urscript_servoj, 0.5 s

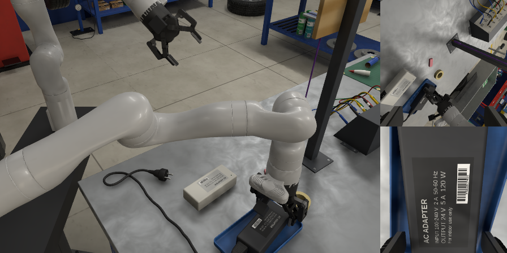R joints 26 74 67 29 -65 91 -131, 759 -150 43, 5 5 -100, -75 67 -1, 81. L joints -1 -4 -11 115 -30 23 -77, 530 183 325, 68 -31 -66, 72 13 68, 85. Camera 549 -684 730, -1 79 -61, 100 1 0
servoj([0.4513, 1.2850, 1.1676, 0.5144, -1.1329, 1.5804, -2.2814]) # right
rq_move(14) # right
servoj([-0.0245, -0.0617, -0.1955, 2.0105, -0.5295, 0.4092, -1.3409]) # left
rq_move(0) # left

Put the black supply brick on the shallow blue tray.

servoj([0.6402, 1.1014, 1.2085, 0.9621, -1.1241, 1.3842, -2.0484]) # right
rq_move(6) # right
